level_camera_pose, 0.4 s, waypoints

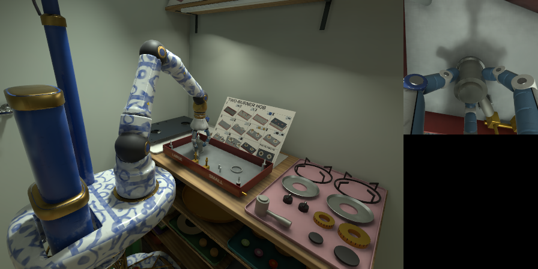R 3 465 984, 0 100 -2, 53 -2 -85, 38, tips 0 -28 146, 23 13 146, -23 13 146. Base. Camera 527, 2 38 92, 100 -4 0
R501616496500600498553498415038t500500500i500500500m500500500 B500500500

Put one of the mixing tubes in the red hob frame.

R501616496500600498553498415045t500497500i504502501m497502500
